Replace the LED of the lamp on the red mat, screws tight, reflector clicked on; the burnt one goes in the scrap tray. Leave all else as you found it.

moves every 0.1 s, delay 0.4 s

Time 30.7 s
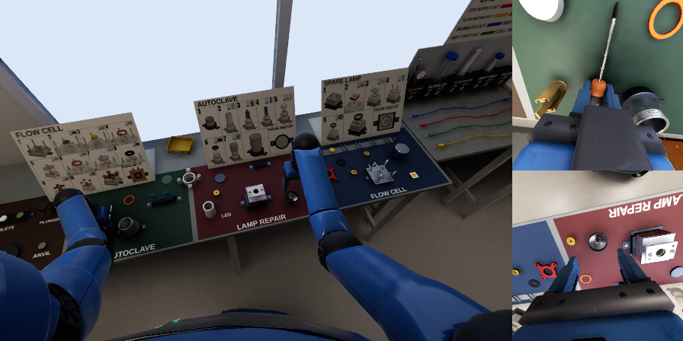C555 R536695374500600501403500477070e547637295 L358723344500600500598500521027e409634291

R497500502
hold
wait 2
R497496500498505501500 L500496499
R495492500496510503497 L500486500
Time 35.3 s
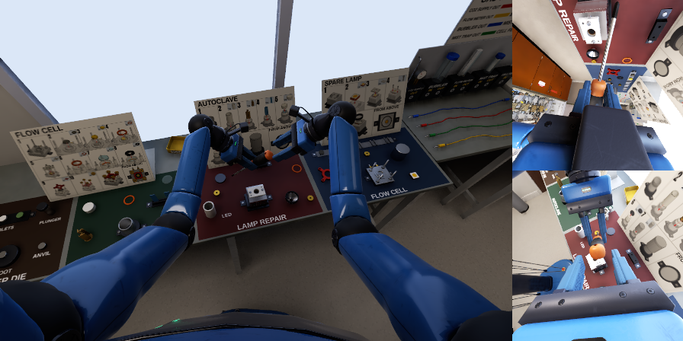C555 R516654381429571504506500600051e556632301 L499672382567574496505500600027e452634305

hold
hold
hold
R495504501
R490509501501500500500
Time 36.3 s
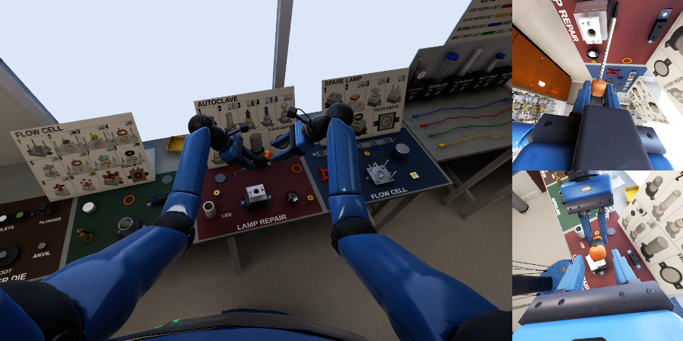C555 R514655381429571505506500600051e555633301 L499672382567574496505500600027e452634305

R489511500
R494506500
hold
hold
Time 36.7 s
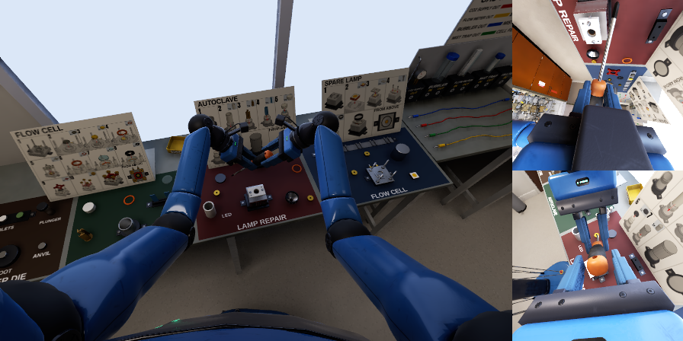C555 R506663382429571505506499600051e552633300 L499672382567574496505500600027e452634305

R500499499500500500460
R500500499500500500460
R500500499500500500460
hold
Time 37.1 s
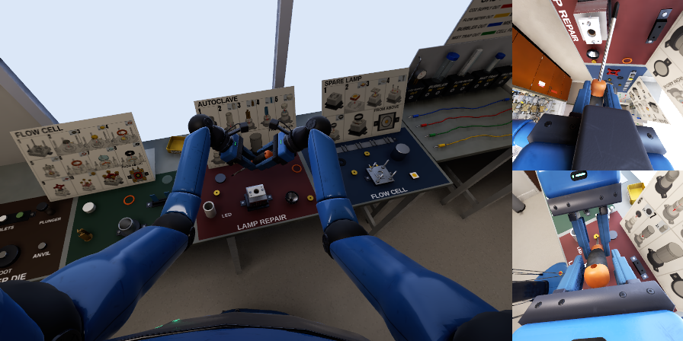C555 R503667382429571505506499600051e550633300 L499672382567574496505500600027e452634305

R500499500500500500460
R500499500500500500467
hold
hold
hold
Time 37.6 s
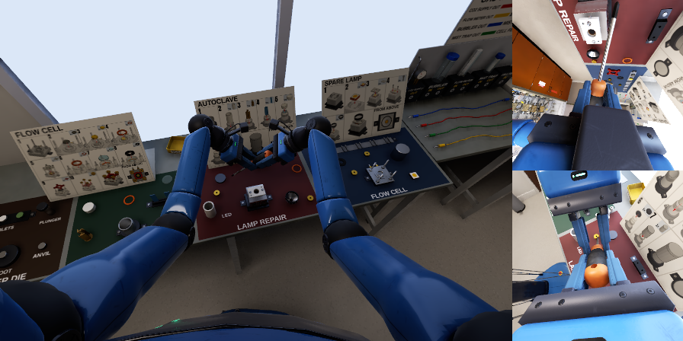C555 R503667382429571505506499600033e550633300 L499672382567574496505500600027e452634305

hold
hold
L500500500500500500519
hold
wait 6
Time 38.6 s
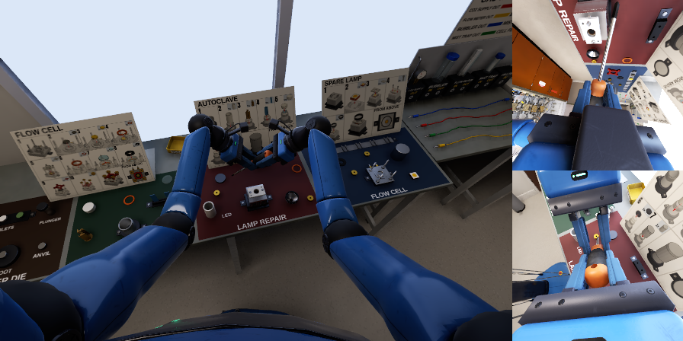C555 R503667382430571505506499600033e550633300 L499672382567574496506500600031e452634305

L495493500
R500500499500500499500 L487486500501501501500
R498499498498503497500 L475479498502504502500
R496498497496508494500 L467478495503509503503
R494497495494514488500 L466494489507518506500
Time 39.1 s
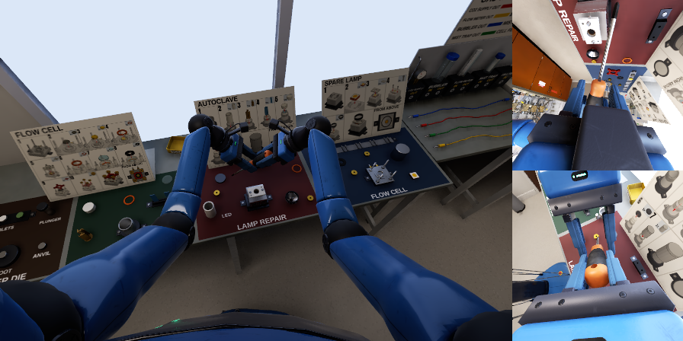C555 R503667382430571505506499600033e550633300 L499672382567574496506500600046e452634305

R492496493491519483500 L468513482511527509500
R492495492489523481500 L472524480512532510500
R492494491489526479500 L476528480512532511500
R492494491488526478500 L477529481512532512500
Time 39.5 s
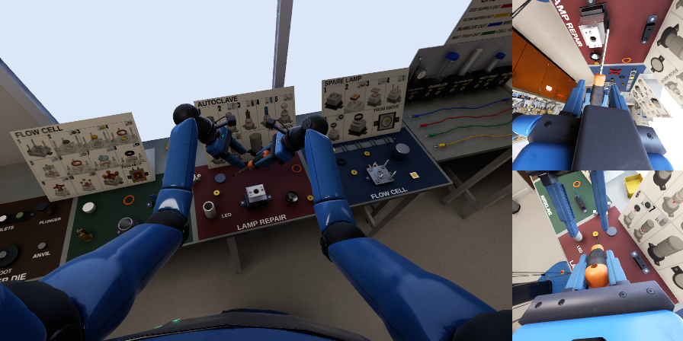C555 R502666381436576508515503599033e549634299 L487664381563577493516496599046e448633306

R492494490488526479500 L477529482512532511504
R493494490489524480500 L476529482512532511500
R493495490490521482500 L476529483513531511500
R495501492493515488500 L476528483513531511500
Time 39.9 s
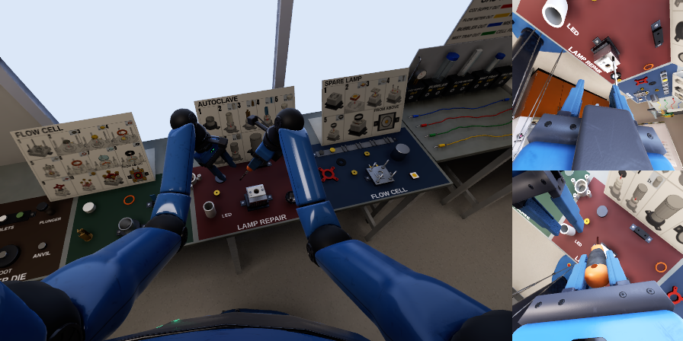C555 R499664378466593512551508586033e541634297 L475674373544588483560485579049e448635304

R497507495497508493500 L477527484512531511500
R500505498499503497500 L480525486512529510500
L483522487511526509503
L487516490507519507500
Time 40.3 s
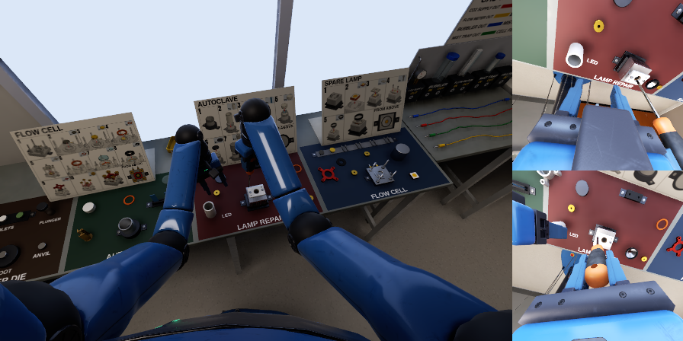C555 R496663374496600503578502562032e530628302 L465687365521597485591486538053e449640296

L491511494505512505500
L495505498503506502500
hold
L500500500
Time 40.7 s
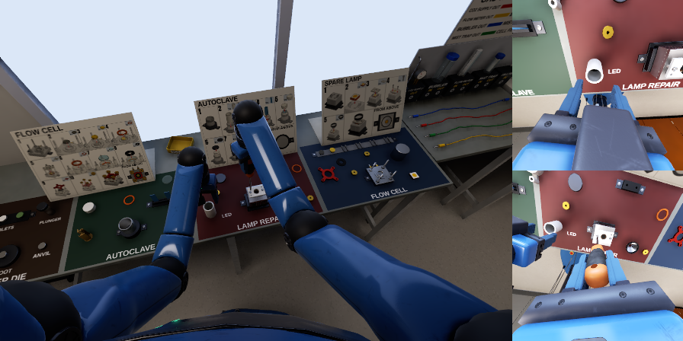C555 R495664373500600501581499558033e528626303 L456698359503600497600497496053e449646283

hold
hold
hold
R499504499499501500500
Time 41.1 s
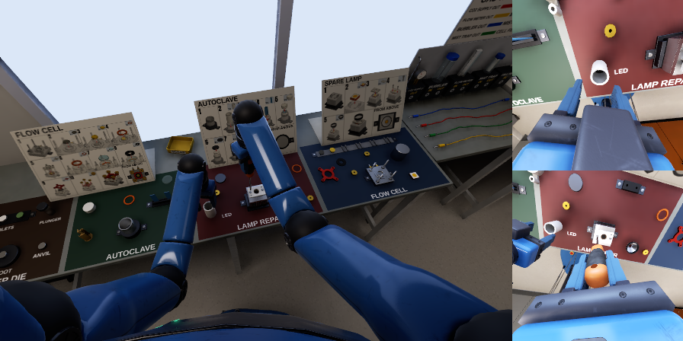C555 R495664373500600501581499558033e528626302 L454700358500600501599500488056e449647279

R498508498
R499510499
R500510500500496500500
R500506500500476500500
R500504499499453500500
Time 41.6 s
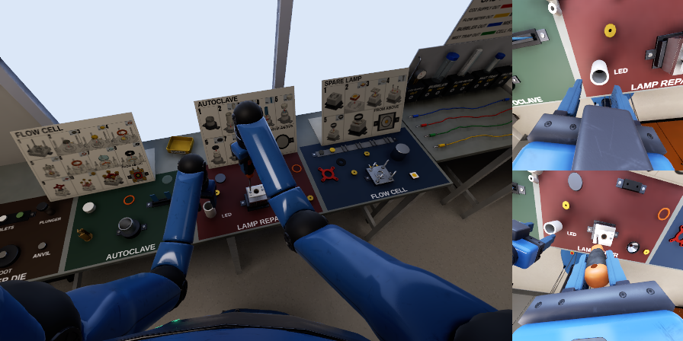C555 R495666373500600500582500558033e528626303 L454700358500600500599500488056e449647279

R500504499499443501500
R501503500499441501500
R500504500499440501500
R500504499499440500500
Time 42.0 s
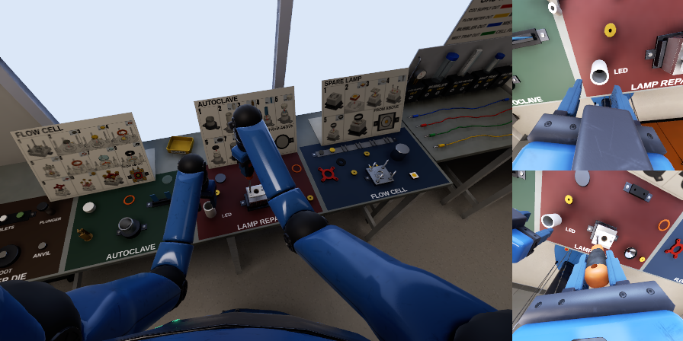C555 R495668373501600500565499576033e528626303 L454700359500600501599500488056e449647279

R500503499500441500500
R500502499500441501500
R500502500499440501500
R500502500499441500500
